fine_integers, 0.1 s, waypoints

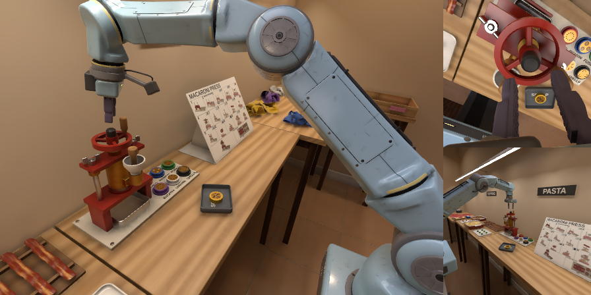R 715 50 313, 11 9 -99, 66 -75 0, 31. Base. Camera 266 385 528, 38 -79 -48, -88 -46 7
71539,4987,31266,-28883,-10825,-2039,3100,0,0,0

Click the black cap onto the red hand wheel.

64453,1272,33266,-28889,-10847,-2004,7100,13,-43,0
